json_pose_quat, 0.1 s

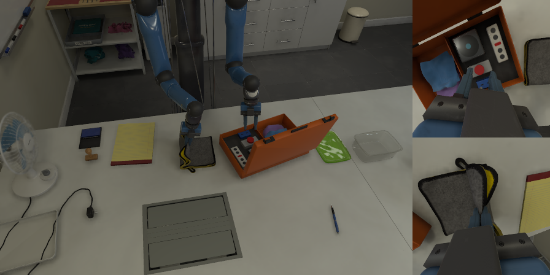R 483 -97 101, -1 -21 -98, -6 -98 21, 7. L 496 218 172, 31 0 -95, -31 -95 -10, 38. Base. Camera 1443 -162 1182, -67 11 -74, 17 99 0
{"right": {"position": [0.483, -0.097, 0.101], "rotation": [0.103, 0.994, -0.032, -0.003], "gripper": 0.007}, "left": {"position": [0.496, 0.218, 0.172], "rotation": [0.028, -0.974, 0.163, -0.154], "gripper": 0.038}, "base": [0.000, 0.000, 0.000]}

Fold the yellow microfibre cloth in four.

{"right": {"position": [0.484, -0.080, 0.100], "rotation": [0.125, 0.992, -0.032, -0.001], "gripper": 0.004}, "left": {"position": [0.495, 0.221, 0.172], "rotation": [0.022, -0.978, 0.140, -0.154], "gripper": 0.039}}
